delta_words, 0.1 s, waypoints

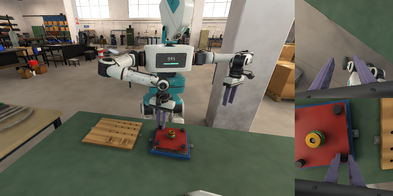R 79 492 653, 0 100 0, -89 0 45, 20. L 507 403 783, 0 100 0, -85 0 -52, 54. Base. Camera 539, 0 43 90, 100 -1 0

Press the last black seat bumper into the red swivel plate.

R up 1 tipaway 0 open 30 L near 1 B500500500
